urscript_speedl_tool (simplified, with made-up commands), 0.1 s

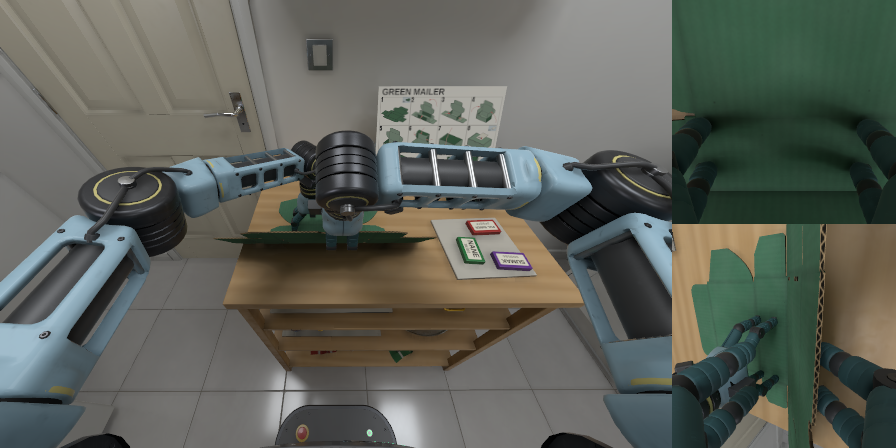R 10 337 312, 0 88 48, 0 48 -88, 39, tips 19 -28 132, 19 28 131, -19 28 131, -19 -28 131. L -57 488 438, 0 100 0, 100 0 0, 104, tips 18 60 131, 19 -60 131, -19 -60 131, -19 60 132. Base. Head 0 47. Camera 504, 0 73 68, 100 0 0

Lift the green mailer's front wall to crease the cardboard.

right: speedl(in_tool([0.001, 0.143, 0.043, 0.00, 0.00, 0.00]), a=5)
right: rq_move(168)
right: set_thumb([0.000, 0.000, 0.000])
right: set_index([0.000, 0.000, 0.000])
right: set_middle([0.000, 0.000, 0.000])
right: set_ring([0.000, 0.000, 0.000])
left: speedl(in_tool([0.000, 0.000, 0.000, 0.00, 0.00, 0.00]), a=5)
left: rq_move(23)
left: set_thumb([0.017, -0.001, -0.010])
left: set_index([0.000, 0.000, 0.000])
left: set_middle([0.000, 0.012, 0.009])
left: set_ring([0.000, 0.000, 0.000])
set_base([0.000, 0.000, 0.00])
set_head([0.00, 0.00])
